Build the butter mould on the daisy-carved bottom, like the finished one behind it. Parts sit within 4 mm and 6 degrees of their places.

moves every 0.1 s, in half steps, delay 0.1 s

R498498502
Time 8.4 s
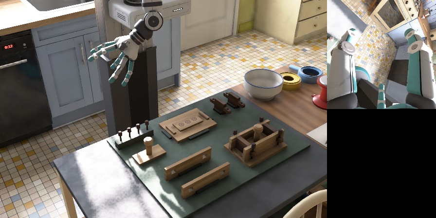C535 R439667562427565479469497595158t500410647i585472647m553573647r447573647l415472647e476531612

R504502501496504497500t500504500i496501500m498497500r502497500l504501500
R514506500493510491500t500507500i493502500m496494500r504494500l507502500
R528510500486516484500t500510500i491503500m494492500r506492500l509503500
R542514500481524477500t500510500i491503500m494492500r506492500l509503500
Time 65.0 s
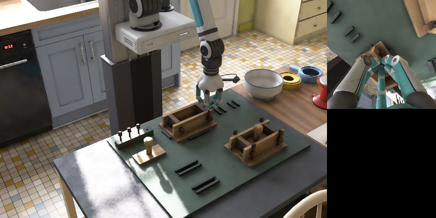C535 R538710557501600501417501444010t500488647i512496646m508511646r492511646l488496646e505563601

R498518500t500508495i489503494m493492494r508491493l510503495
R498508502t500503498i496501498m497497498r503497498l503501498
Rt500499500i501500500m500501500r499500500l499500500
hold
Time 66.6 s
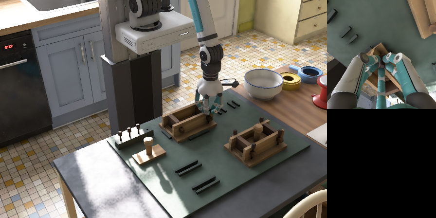C535 R538714557501600501417502444021t500481647i518494646m511515646r489515647l482495646e506564600

R494458499t500498500i502499500m501501500r499501500l498499500
R476442495
R455440490
R428460480
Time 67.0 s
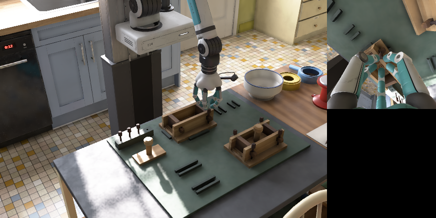C535 R533703555502600500417502444025t500479647i520493646m512516646r488516647l480494646e499558606

R405486473
R395500470500500502500
R393502472
R393502474
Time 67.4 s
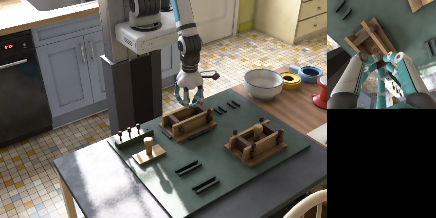C535 R512702549501600500417501444025t500479647i520493646m512516646r488516647l480494646e489556604

R394504474
R395504472
R395504470
R393502472
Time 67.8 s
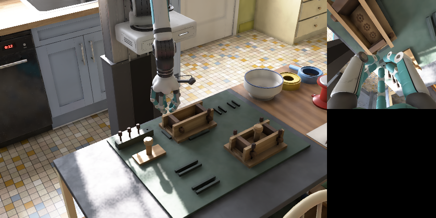C535 R489703543502600501417502444025t500479647i520493646m512516646r488516647l480494646e480556601

R394504474499500504500
R404512475
R420522479
R451532488
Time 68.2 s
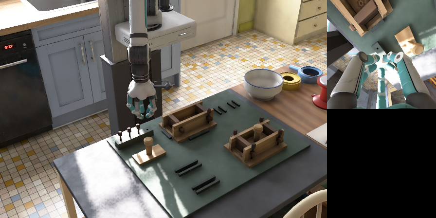C535 R469705538501600501417501444025t500479647i520493646m512516646r488516647l480494646e471559596

R482534496
R498522500
R502506502
hold
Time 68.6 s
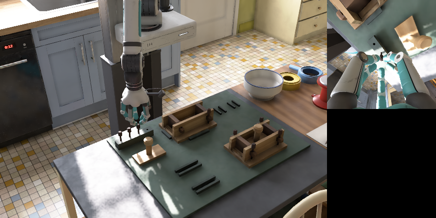C535 R466711537500600501417500444025t500479647i520493646m512516646r488516647l480494646e470562592

hold
hold
R502512502498502500500
R503526504t500502500r501499500l501500500
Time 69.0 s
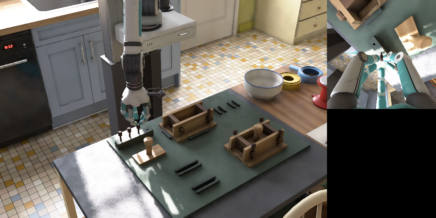C535 R467711537500600500417500445025t500479647i520493646m512516646r488516647l480494646e470563591

R501528504t500505500i496502500m498497500r503496500l504501500
R500522502t500505500
R500512502t500505500m498497500r503496500l504502500
Rt500505500i496501500m497497500r503496500l505502500
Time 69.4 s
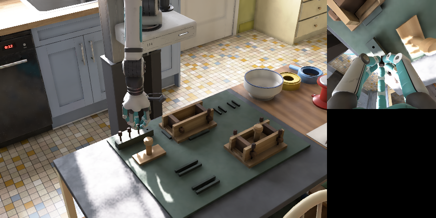C535 R467717537500600500416500445016t500485647i516495646m510514646r491513647l484495647e470565588

Rt500505500i496501500m497497500r503496500
Rt500502500i496501500m497496500r503496500l505501500
Rt500500499i495501500m501500500r500500499l505501500
Rt500503499i499500499m499498499r502497498l502500499
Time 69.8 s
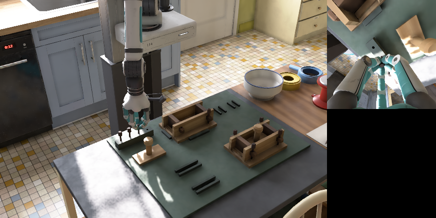C535 R467716537500600500416500445013t500486647i514495648m509513647r492511648l488496648e470565588

Rt500508497i493502496m495494496r506493495l506502496
Rt500511495i488504492m491489493r509488492l512504492
R500496502t500513493i484505490m490486490r511485490l515505490
R500482502
R500464502i485505491
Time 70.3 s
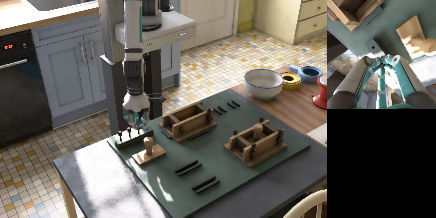C535 R467716537500600500416500445010t500488647i513496646m508512647r493510647l489497646e470564589

R508442501
R520430503r510486490
R550440503
R578460504
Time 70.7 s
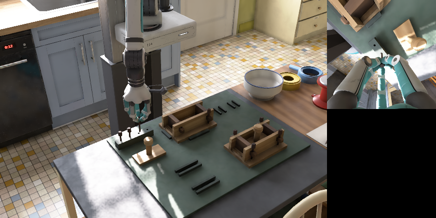C535 R471704537500600499416500445010t500488647i513496646m508512646r493510647l489497646e473558598

R595474502
R598478503
R598480503
R594482504
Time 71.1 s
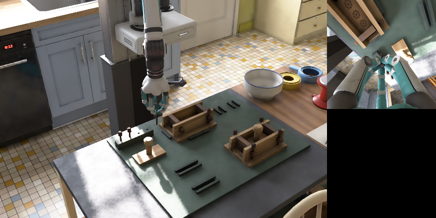C535 R491698538499600500416499445010t500488647i513496646m508512646r493510647l489497646e482556602

R586492503500498498500
R572506503
R542520502
R512524500
